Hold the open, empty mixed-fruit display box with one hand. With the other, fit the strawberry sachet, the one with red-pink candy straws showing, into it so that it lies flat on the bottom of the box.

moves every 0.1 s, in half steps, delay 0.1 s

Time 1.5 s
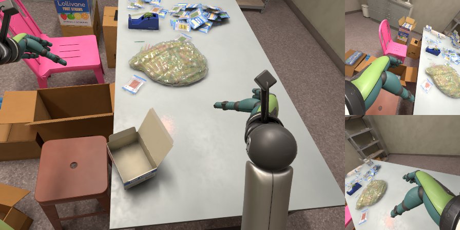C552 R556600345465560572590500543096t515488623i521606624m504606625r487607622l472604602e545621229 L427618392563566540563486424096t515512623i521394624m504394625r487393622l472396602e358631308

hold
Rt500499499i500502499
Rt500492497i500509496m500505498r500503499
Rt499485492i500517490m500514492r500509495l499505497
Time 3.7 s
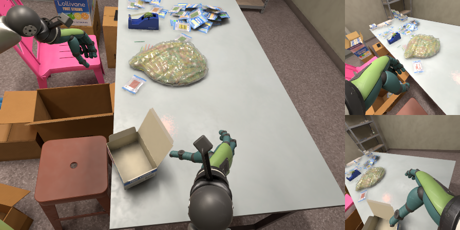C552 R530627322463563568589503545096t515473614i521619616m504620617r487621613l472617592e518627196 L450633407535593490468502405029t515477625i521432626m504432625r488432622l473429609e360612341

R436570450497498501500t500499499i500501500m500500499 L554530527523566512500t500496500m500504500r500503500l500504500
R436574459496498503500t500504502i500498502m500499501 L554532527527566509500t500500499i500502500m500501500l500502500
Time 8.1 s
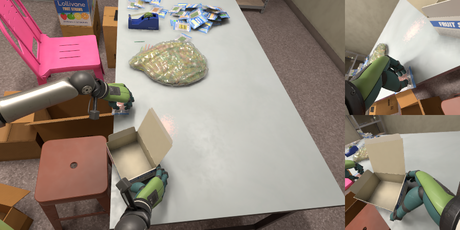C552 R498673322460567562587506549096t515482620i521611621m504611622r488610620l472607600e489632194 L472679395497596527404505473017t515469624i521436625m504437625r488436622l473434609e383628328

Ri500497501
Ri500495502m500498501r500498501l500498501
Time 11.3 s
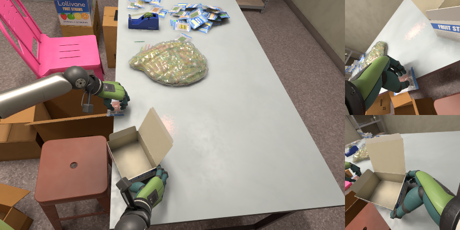C552 R498673322460567562587506549096t516485622i521610621m504610623r488606622l472604602e489632194 L468679394502598517404507472023t517474625i521437625m504436625r488436622l473434609e378627329

L460502504501510462500
L463508506501510462500t499497499
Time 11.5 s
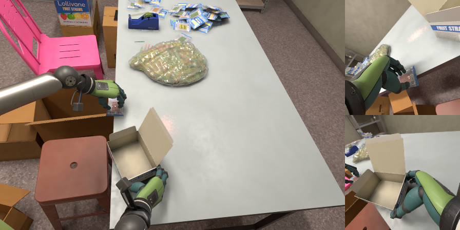C552 R498673322460567562587506549096t516485622i521610621m504610623r488606622l471604602e489632194 L465677395515597517405519475027t516476625i521434625m504434625r488433622l472431609e372627328

L470512507501510462500
L479514507501510462500t500499500
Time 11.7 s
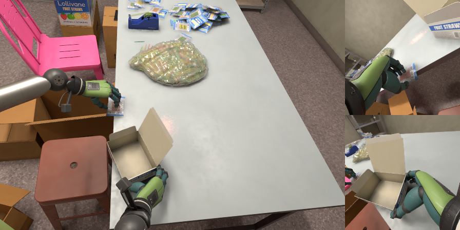C552 R498673322460567562587506549096t516485622i521610621m504610623r488606622l471604602e489632194 L461678395529594517408532479026t515474624i521433625m504433625r488433622l472431609e367626326

L487514507501510462500
L495512506501510462500
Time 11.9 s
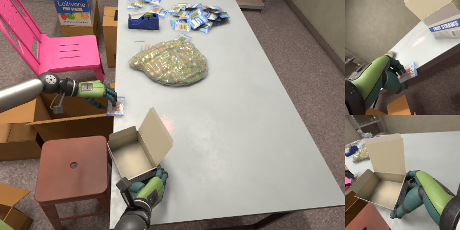C552 R498673322460567562587506549096t516485622i521610621m504610623r488606622l472604602e489632194 L459680396545588515414547483025t515473624i521433625m504433625r488433622l472431609e369629322

L499510506501510462500
L503510504501510462500
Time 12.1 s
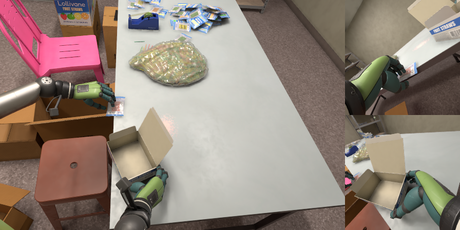C552 R498673322460567562587506549096t516485622i521610621m504610623r488606622l471604602e489632194 L459681397558581514421559486025t515473624i521433625m504433625r488433622l472431609e375631321

L503508504503510463500
L504508502502510465500
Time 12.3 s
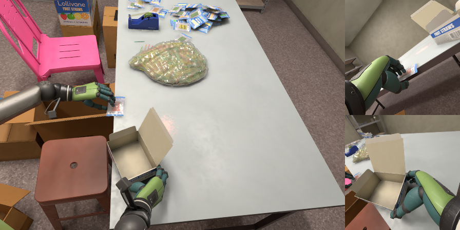C552 R498673322460567562587506549096t516485622i521610621m504610623r488606622l471604602e489632194 L459682397569571511429570489025t515473624i521433625m504433625r488433622l472431609e381631323

L502504501502506479500
hold
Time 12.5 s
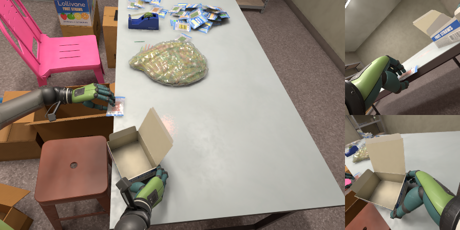C552 R498673322460567562587506549096t516485622i521610621m504610623r488606622l472604602e489632194 L460682397576564510437577492025t515473624i521433625m504433625r488433622l472431609e385630325

hold
hold
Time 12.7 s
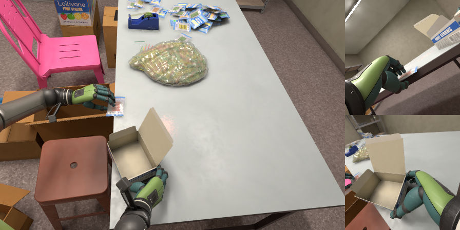C552 R498672322460567562587506549096t515486622i521610621m504610623r488606622l471604602e489632194 L460682397578561510439579493025t515473624i521433625m504433625r488433622l472431609e386629327

hold
L503500499500504500500t500498500i500502500m500503500r500503500l500503500
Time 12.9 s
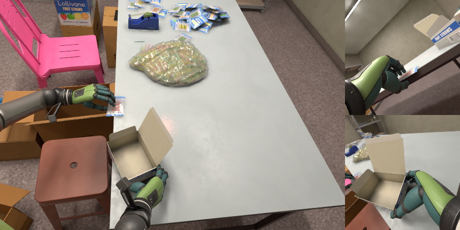C552 R498673322460567562587506549096t516486622i521610621m504610623r488606622l471604602e489632194 L460682397578562510439579493025t515473624i521433625m504433625r488433622l472431609e386629327

L505500498500506500500t500496500i500505500m500505500r500505500l500505500
L507500499499506502500t500496500m500505500r500505500l500505500
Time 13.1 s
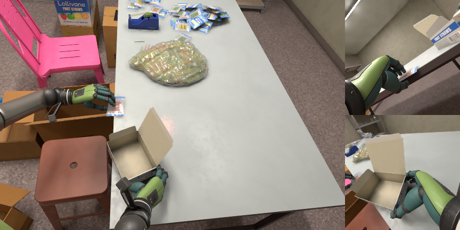C552 R498673322460567562587506549096t516486622i521610621m504610623r488606622l471604602e489632194 L460682397578562508439579494021t515472624i521435625m504436625r488435622l472433609e387628328

L505500498499506502500t500496500i500505500m500505500r500505500l500505500
L504498500500506500500t500496500i500505500m500505500r500505500l500505500
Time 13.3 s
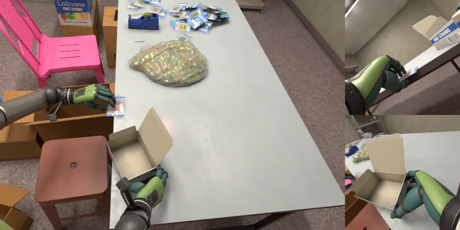C552 R498673322460567562587506549096t516486622i521610621m504610623r488606622l471604602e489632194 L461682397578562507438578495017t515470624i521438625m504438625r488438622l472436609e387628329

Li500505500m500505500r500505500l500505500
L502500501t500496500i500505500m500505500r500506500l500506500
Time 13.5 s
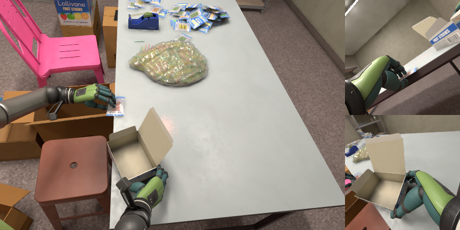C552 R498673322460567562587506549096t516486622i521610621m504610623r488606622l471604602e489632194 L461682397578562505438579496010t515467624i521441625m504442626r487442622l472440609e388627330

Lt500496500i500505500m500506500r500506500l500506500
Lt500496500i500505500m500506500r500506500l500506500
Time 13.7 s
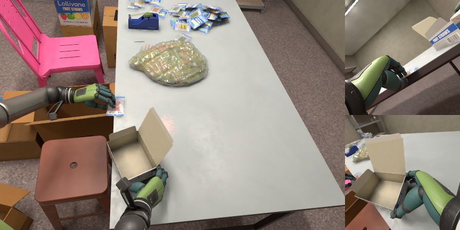C552 R498673322460567562587506549096t516486622i521610621m504610623r488606622l471604602e489632194 L461682397578562505438579496005t516465624i521444626m504445626r487445622l472444609e389627331

Lt499496500i500506500m500506500r500506500l500506500
L500500500t499496500i500506499m500506499r500506500l501506500
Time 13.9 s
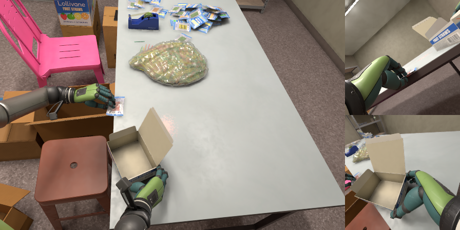C552 R498673322460567562587506549096t516486622i521610621m504610623r488606622l471604602e489632194 L462682397578562505438579496001t515463624i522446626m504447626r487449622l472447610e389627331

L500498500t500495500i500507498m500507499
L503492499t500493499
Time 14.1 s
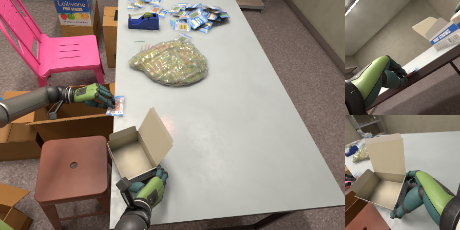C552 R498673322460567562587506549096t516486622i521610621m504610623r488606622l471604602e489632194 L462681397579562505438579496000t515463625i522449626m504449627r487452622l472451610e388627330

L504480500499502502500t500493499i499503499m500503498
L510458498503510504500t501491498i499505499m500504498
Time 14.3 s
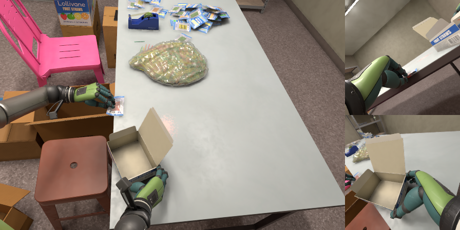C552 R498673322460567562587506549096t516486622i521610621m504610623r488606622l472604602e489632194 L462679397578562504438578497000t515463626i522449626m504450627r487453622l473451609e387628329

L514440494505518507500t501490497
L516430486508526511500i499506498
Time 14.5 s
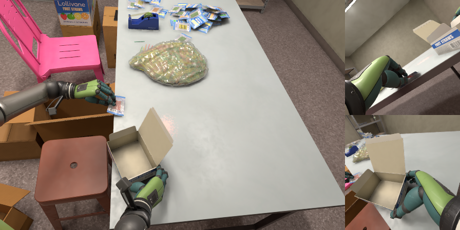C552 R498673322460567562587506549096t516486622i521610621m504610623r488606622l471604602e489632194 L464673396577564501436577502000t515463626i522449626m503450627r487453622l473451609e384628329

L517430475508532511500i499506498m501505498
L514436462510534512500m501504498
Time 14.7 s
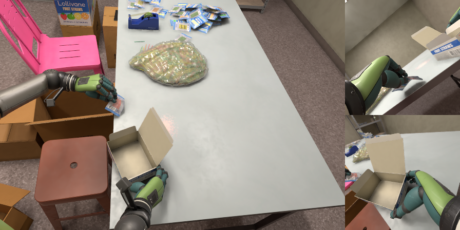C552 R498673322460567562587506549096t516486622i521610621m504610623r488606622l471604602e489632194 L465666393573568494433573512000t515463626i522449626m503451627r487453622l473451609e382626331

L515442452510534512500e471486517
L515448445509534513500
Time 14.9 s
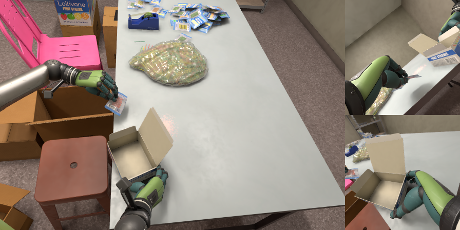C552 R498673322460567562587506550096t516486622i521610621m504610623r488606622l471604602e489632194 L467661389570571490432570521000t515463626i522449626m504451627r487453622l473451609e380626332

L513452444509534513500
L514452442510534512500
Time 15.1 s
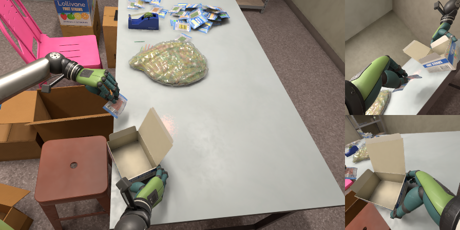C552 R498673322460567562587506549096t516486622i521610621m504610623r488606622l471604602e489632194 L468655383564575483432566532000t515463626i522449626m504451627r487453622l473451609e377624333

L516452441510534512500
L517456439509534513500
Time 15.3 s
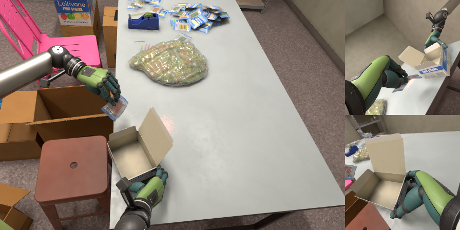C552 R498673322460567562587506549096t516486622i521610621m504610623r488606622l471604602e489632194 L470649375557579478434560545000t515463625i522449626m504451627r487453622l473451609e376622336

L520460438509534513500
L525468437510534512500t500490497
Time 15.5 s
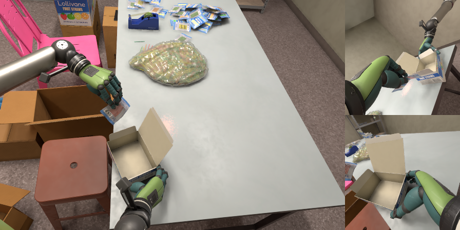C552 R498673322460567562587506549096t516486622i521610621m504610623r488606622l471604602e489632194 L472645368549583474437555556000t515463625i522449626m504451627r487453622l473451609e377620338

L531476435510532512500
L534486432509534513500
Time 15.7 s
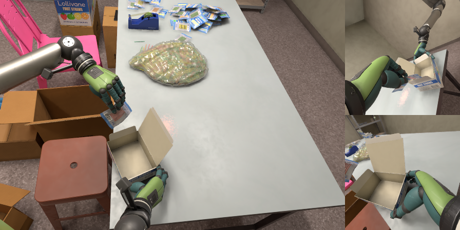C552 R498673322460567562587506549096t516486622i521610621m504610623r488606622l471604602e489632194 L475642361542586472443550565000t515463625i522449626m504451627r487453622l473451609e380619340

L537492431507532513500
L541496431508530511500
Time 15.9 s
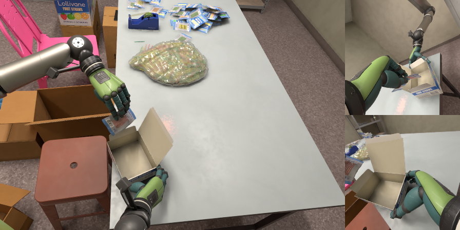C552 R498673322460567562587506549096t516486622i521610621m504610623r488606622l472604602e489632194 L477642355536588470447546572000t515463625i522449626m504451627r487453622l473451609e382618341

L539500432506524510500
L539506432504514504500
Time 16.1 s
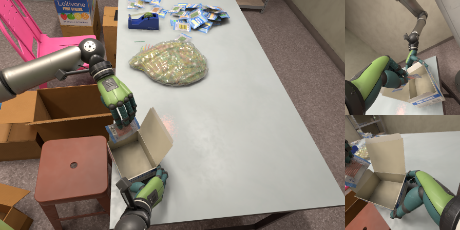C552 R498673322460567562587506549096t516486622i521610621m504610623r488606622l471604602e489632194 L483642346528591469454541579000t515463625i522449626m504451627r487453622l473451609e390618342

L536516433
L528526445
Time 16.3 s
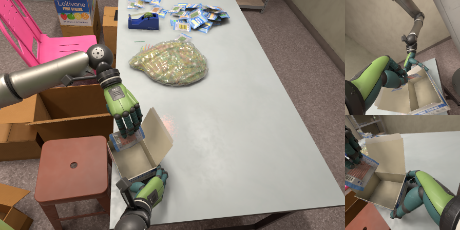C552 R498673322460567562587506549096t516486622i521610621m504610623r488606622l471604602e489632194 L487643338526591469456540581000t515463625i522449626m504451627r487453622l473451609e393620340

L519530463
L513526479
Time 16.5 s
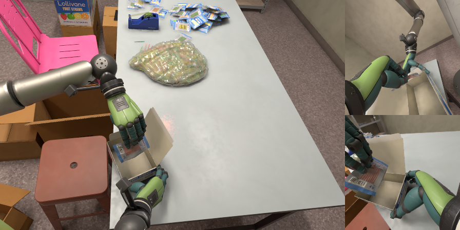C552 R498673322460567562587506549096t516486622i521610621m504610623r488606622l471604602e489632194 L489646335526591469456540581000t515463625i522449626m504451627r487453622l473451609e393621339

L505518489
L502508496
